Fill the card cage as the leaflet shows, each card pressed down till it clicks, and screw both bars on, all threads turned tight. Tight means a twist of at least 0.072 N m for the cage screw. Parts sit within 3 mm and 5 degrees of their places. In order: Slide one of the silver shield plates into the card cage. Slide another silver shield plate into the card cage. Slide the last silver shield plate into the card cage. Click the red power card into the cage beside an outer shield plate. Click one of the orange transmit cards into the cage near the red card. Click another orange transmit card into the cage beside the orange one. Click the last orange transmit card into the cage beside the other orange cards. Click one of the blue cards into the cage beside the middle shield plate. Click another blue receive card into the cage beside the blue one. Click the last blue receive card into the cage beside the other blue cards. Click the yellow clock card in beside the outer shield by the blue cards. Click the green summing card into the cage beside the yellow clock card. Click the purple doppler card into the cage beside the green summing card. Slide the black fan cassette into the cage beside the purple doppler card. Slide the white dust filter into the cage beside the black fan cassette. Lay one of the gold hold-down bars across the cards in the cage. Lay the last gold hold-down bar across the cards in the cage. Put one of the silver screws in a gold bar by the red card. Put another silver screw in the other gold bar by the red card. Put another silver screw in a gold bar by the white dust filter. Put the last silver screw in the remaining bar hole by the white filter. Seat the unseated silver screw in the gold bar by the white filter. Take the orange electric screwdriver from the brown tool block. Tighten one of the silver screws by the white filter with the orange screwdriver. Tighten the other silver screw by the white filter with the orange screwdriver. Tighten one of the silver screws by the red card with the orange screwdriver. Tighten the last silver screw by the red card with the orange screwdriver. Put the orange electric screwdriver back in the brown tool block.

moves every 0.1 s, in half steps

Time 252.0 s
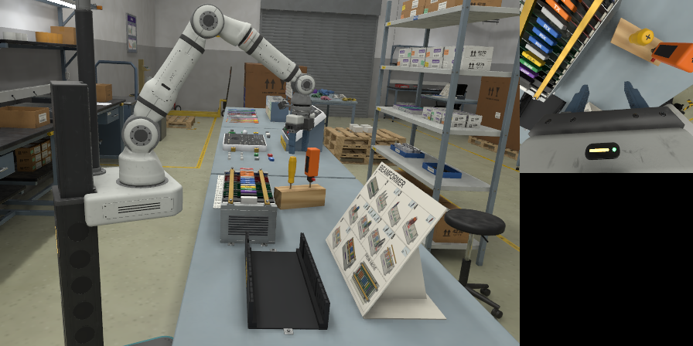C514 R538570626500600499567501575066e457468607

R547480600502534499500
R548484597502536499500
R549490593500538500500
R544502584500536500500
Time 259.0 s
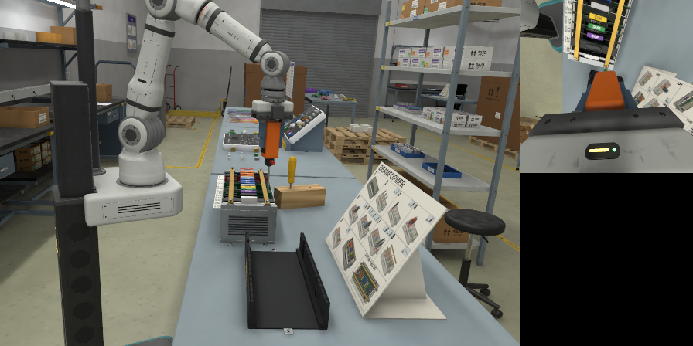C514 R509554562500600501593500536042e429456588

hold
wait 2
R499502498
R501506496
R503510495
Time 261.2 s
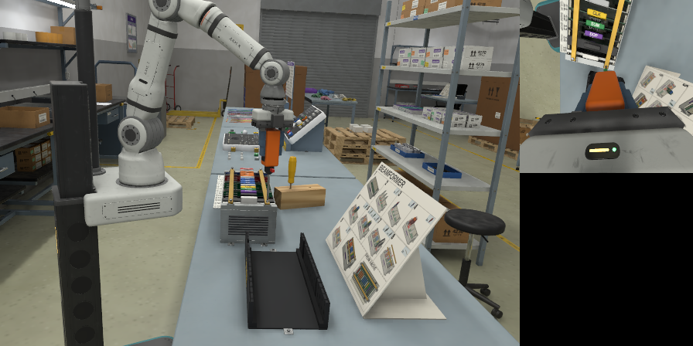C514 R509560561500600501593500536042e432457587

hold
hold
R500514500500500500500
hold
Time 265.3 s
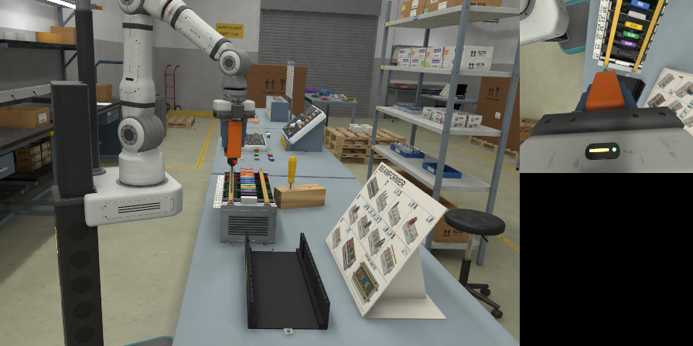C514 R482555560500600500594500534042e406453596

hold
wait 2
R500502500
R499506502
R497510503
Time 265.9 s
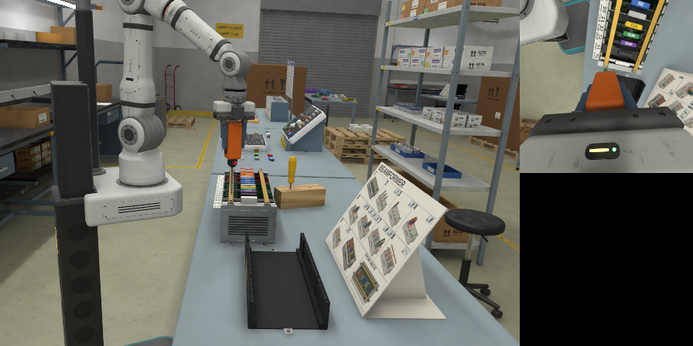C514 R482556560500600500594500534042e407453595

R498512501
R498512501
R500512500
R500512500
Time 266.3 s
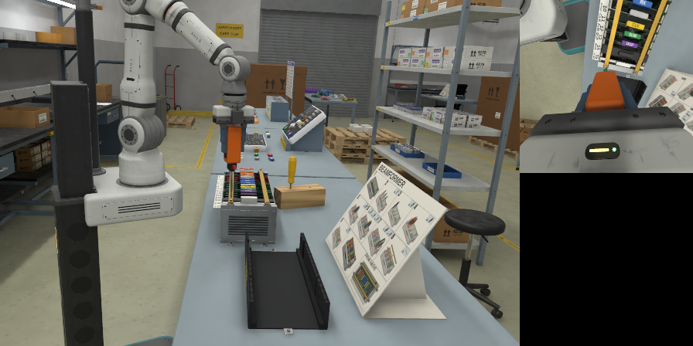C514 R481559560500600500594500534042e408453595

R500510500500502500500
R500510500
R500512500
hold
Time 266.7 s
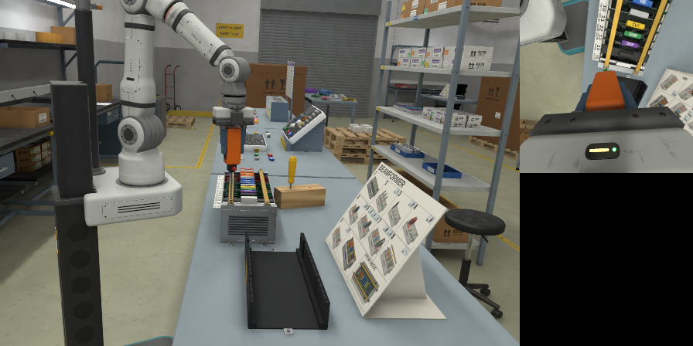C514 R481560560500600500594500533042e409453594

hold
hold
R500512500
hold
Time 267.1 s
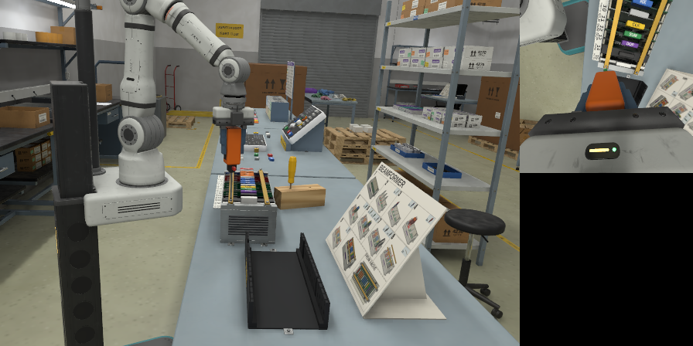C514 R481560560500600500594500533042e409453594

R500512500
hold
hold
R500512500500502500500
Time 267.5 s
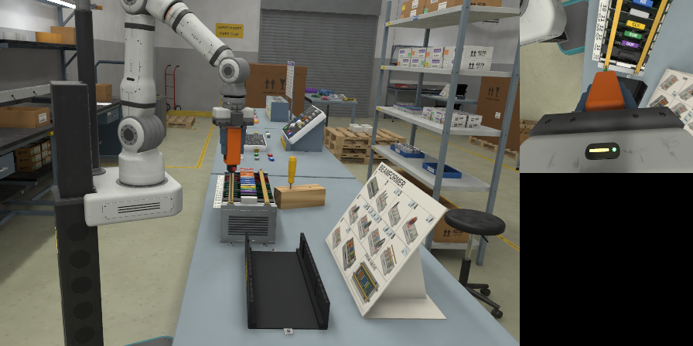C514 R481560560500600500594500533042e409453594

hold
R500512500
hold
hold
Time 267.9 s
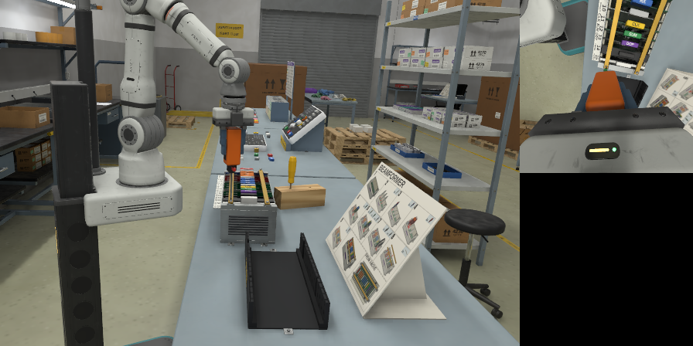C514 R481560560500600500595500533042e409453594

R500512500
hold
R500512500
hold
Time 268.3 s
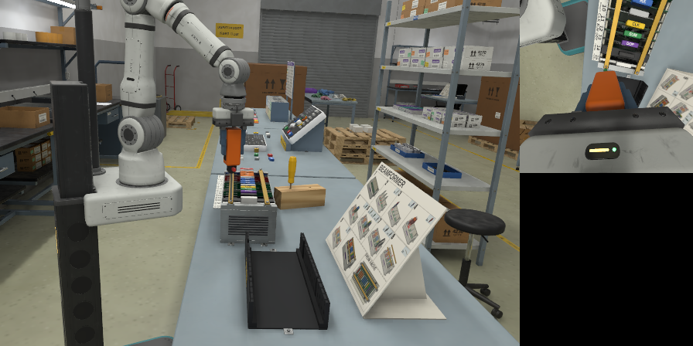C514 R481560560501600500595500533042e409453594

R500512500
hold
R500512500500502500500
hold
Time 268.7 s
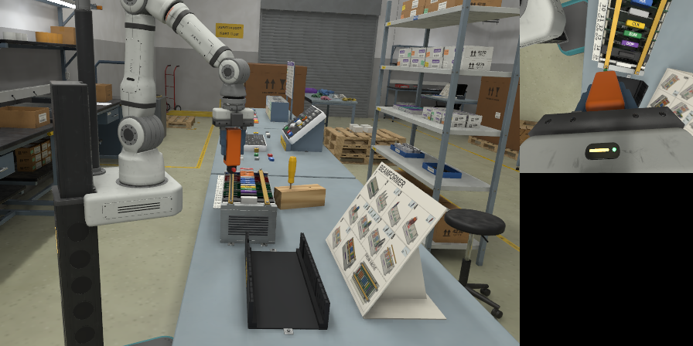C514 R481560560501600500595499532042e409453594

hold
R501512502
hold
R500514500
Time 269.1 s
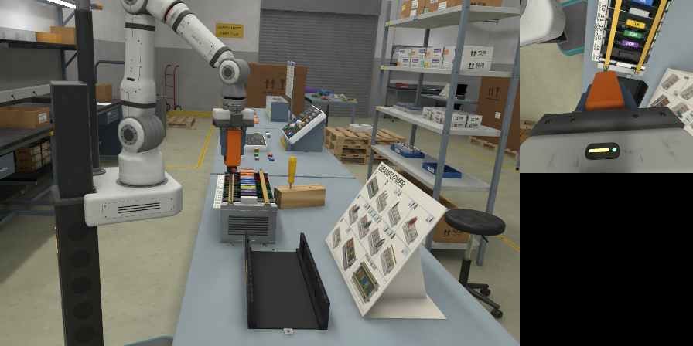C514 R481561560500600500595500532041e409453594

hold
hold
hold
hold
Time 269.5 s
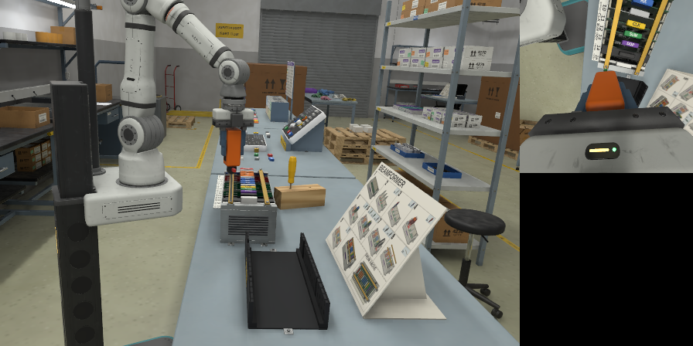C514 R481561560501600500594499533042e409453594

R502498499500500500500
hold
hold
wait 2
R500486500
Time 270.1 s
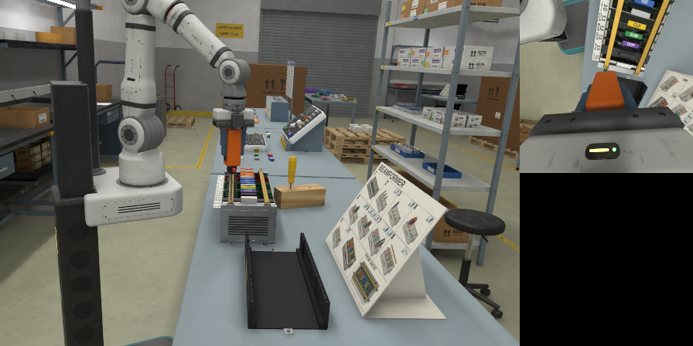C514 R481561560500600500594500535042e410453594

R501472504
R499458521
R499444544
R496464571
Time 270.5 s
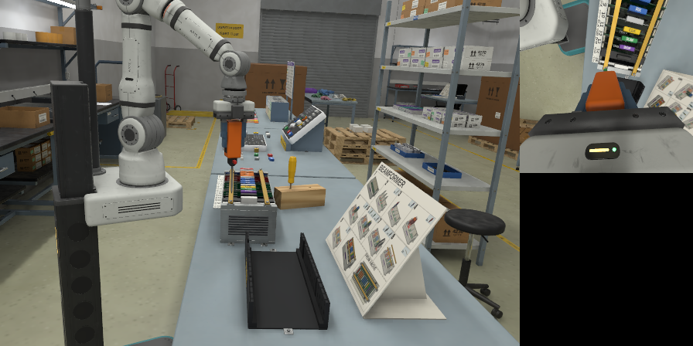C514 R481555563501600500594500533041e404453597

R499478591
R499484601
R496486604
R496488602
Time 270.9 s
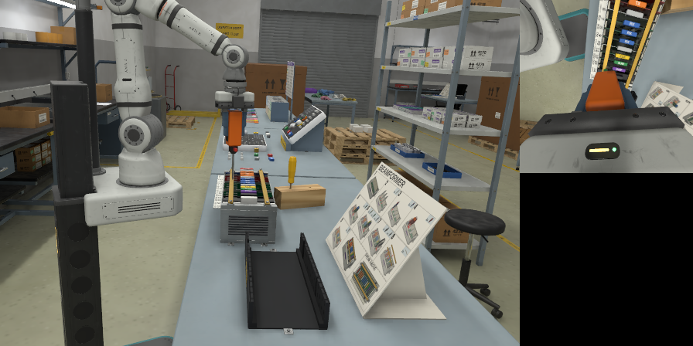C514 R481550586501600499594499533042e396454597

R498492602
R498494604502498501500
R498494604
R498496604
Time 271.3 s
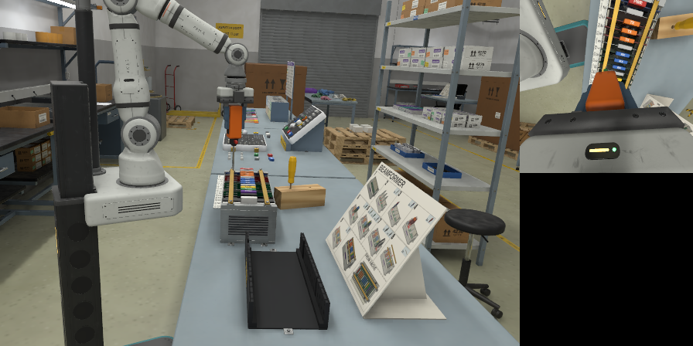C514 R481549608501600499594500534042e395454593

R496498604
R496500604
R496502604
R496506604
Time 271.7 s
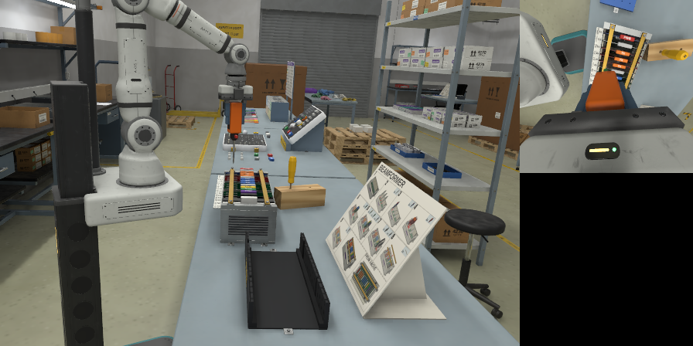C514 R480548631501600499594499534042e402453593

R494512603
R494518597
R495522586
R495520561
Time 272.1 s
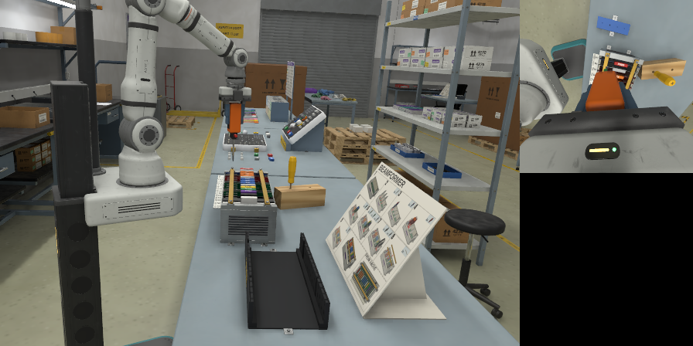C514 R479552652501600500594499534042e412453600

R497514536
R498508515
R499502504
hold
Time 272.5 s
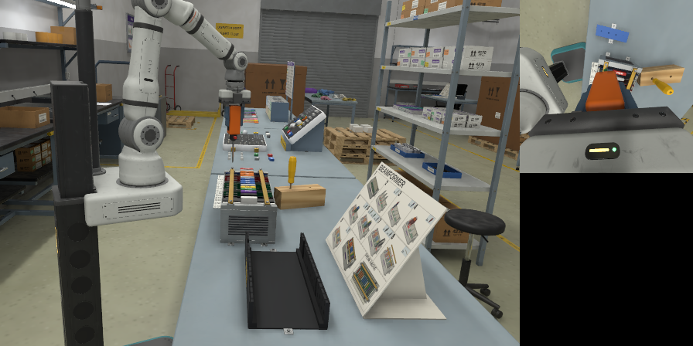C514 R478554657501600500594499534042e415454602

hold
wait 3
R499502502
R499506502
R499510502
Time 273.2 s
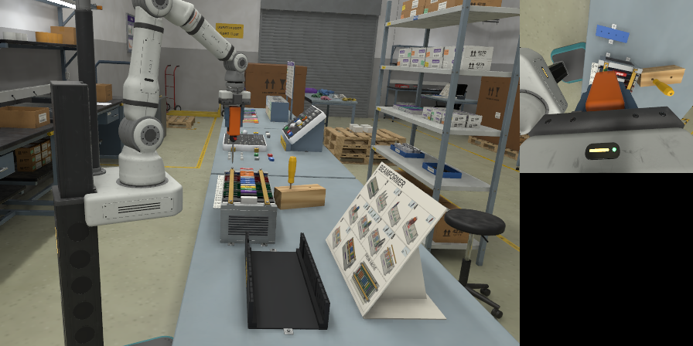C514 R478555657501600500594499534042e415454603

R500512500
R500512500
R500510500
R498510501
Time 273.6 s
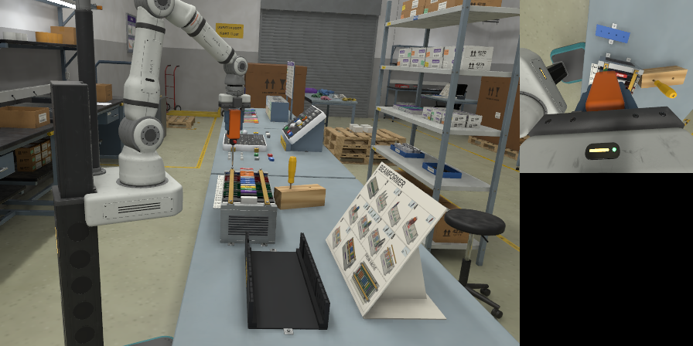C514 R478559658500600500594500534042e416454604

R500512500
R500512500
R500512500
R500514500
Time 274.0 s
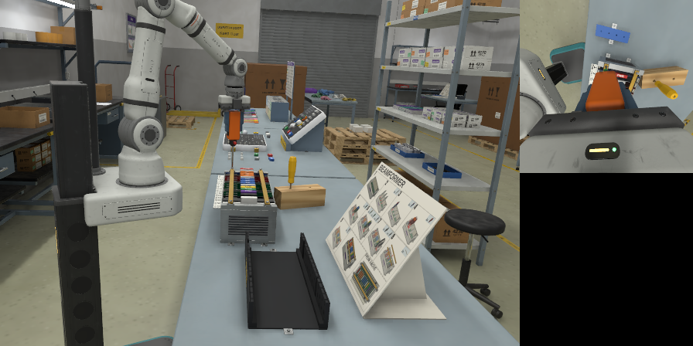C514 R478560658501600500594499534042e417454604

hold
hold
hold
hold
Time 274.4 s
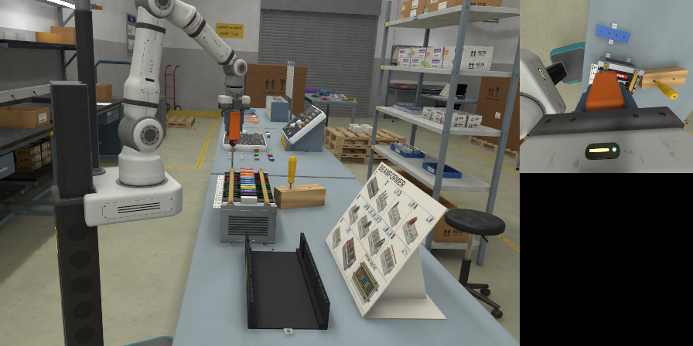C514 R478560658501600500594499534042e417454604

R500512500500502500500
hold
R500512500
hold
